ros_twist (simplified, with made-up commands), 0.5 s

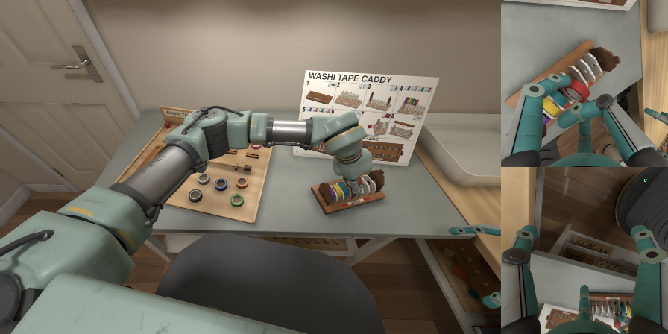R 303 -470 101, 0 0 -100, 0 100 0, 142, tips 0 -82 147, 71 41 147, -71 41 147. L 500 -228 95, 25 -51 -82, 37 -74 57, 44, tips 0 -28 101, 28 -16 148, -26 -14 147. Base. Head 12 50. Camera 101 12 548, 63 13 -76, 20 -98 0

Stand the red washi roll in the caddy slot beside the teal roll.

right_twist: {linear: {x: 0.000, y: 0.000, z: 0.000}, angular: {x: 0.00, y: 0.00, z: 0.00}}
right_gripper: {position: 0.142}
right_thumb: {thumb_x: 0.000, thumb_y: 0.000, thumb_z: 0.000}
right_index: {index_x: 0.000, index_y: 0.000, index_z: 0.000}
right_middle: {middle_x: 0.000, middle_y: 0.000, middle_z: 0.000}
left_twist: {linear: {x: 0.001, y: -0.004, z: -0.010}, angular: {x: -0.06, y: -0.05, z: 0.00}}
left_gripper: {position: 0.029}
left_thumb: {thumb_x: 0.000, thumb_y: 0.000, thumb_z: 0.000}
left_index: {index_x: 0.000, index_y: 0.000, index_z: 0.000}
left_middle: {middle_x: 0.000, middle_y: 0.000, middle_z: 0.000}
cmd_vel: {linear: {x: 0.000, y: 0.000}, angular: {z: 0.000}}
head: {pan: 0.00, tilt: 0.00}
